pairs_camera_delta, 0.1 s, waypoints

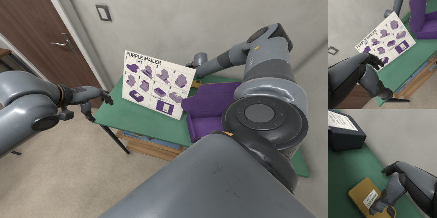R 182 -244 890, 1 58 82, -10 -81 57, 96, tips 16 -12 122, 29 104 124, 6 107 125, -13 40 67. L -246 3 469, -1 57 82, -42 74 -52, 74, tips 17 -1 124, 28 -92 125, 6 -92 125, -17 -92 121. Base. Head -35 55. Camera 635, 0 -57 -82

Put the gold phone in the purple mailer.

R: position x=+0 y=+0 z=+0 thumb thumb_x=+0 thumb_y=+0 thumb_z=+0 index index_x=+0 index_y=+2 index_z=-1 middle middle_x=+0 middle_y=+0 middle_z=+0 ring ring_x=+0 ring_y=+0 ring_z=+0 | L: position x=+0 y=+0 z=+0 rotation rx=+0.0 ry=+0.1 rz=+0.2 grip=+1 thumb thumb_x=+0 thumb_y=+0 thumb_z=+0 index index_x=+0 index_y=+1 index_z=+0 middle middle_x=+0 middle_y=+0 middle_z=+0 ring ring_x=+0 ring_y=+1 ring_z=+0 | base forward=+0 left=+0 turn_left=+0.0 | head pan=+0.3 tilt=-0.3
